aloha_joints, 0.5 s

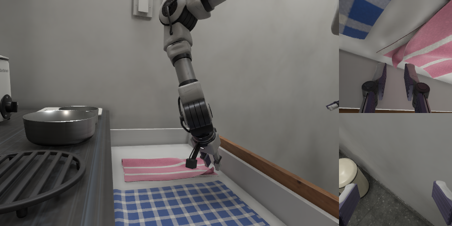R joints 90 48 65 75 -58 30, 566 -526 867, 61 54 -58, 65 -76 -1, 96. L joints 71 37 103 -66 53 -37, 288 346 712, 34 -48 -81, 82 57 0, 26. Torso joints 786. Camera -279 680 974, 94 -29 -16, -29 -96 6
[1.243, 0.650, 1.806, -1.155, 0.929, -0.654, 0.27, 1.567, 0.831, 1.139, 1.303, -1.013, 0.527, 1.00, 0.786]

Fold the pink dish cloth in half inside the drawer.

[1.340, 0.778, 1.831, -1.274, 0.824, -0.636, 0.27, 1.566, 0.830, 1.137, 1.303, -1.014, 0.528, 1.00, 0.786]
